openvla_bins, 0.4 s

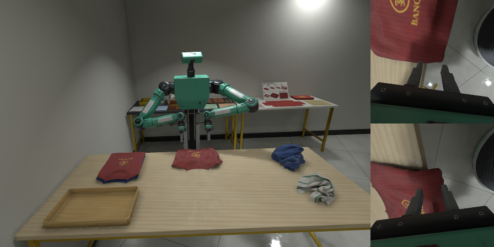R -30 146 1686, 4 100 -3, -1 3 100, 39. L 200 134 1686, 5 100 -4, -1 4 100, 38. Base. Camera 797, -3 -94 -35

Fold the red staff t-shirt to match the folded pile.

128 124 126 128 128 128 90 128 123 126 128 128 128 89 128 128 128
